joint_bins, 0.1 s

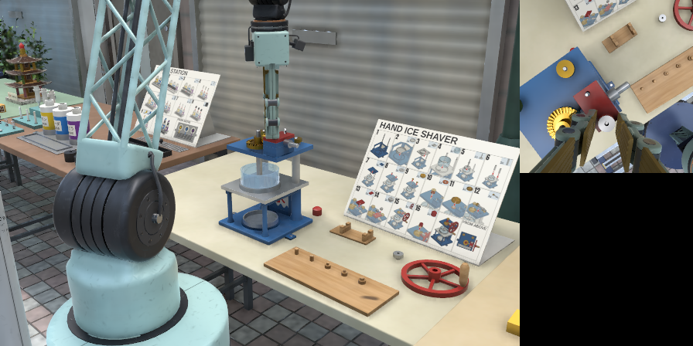R joints 71 19 115 0 47 -118, 234 -587 312, 0 0 -100, -73 68 0, 32. Torso joints 31. Base. Camera -679 415 686, 65 -68 -35, -73 -68 -3

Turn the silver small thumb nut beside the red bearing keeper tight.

128 128 128 128 128 97 47 128 128 128 128
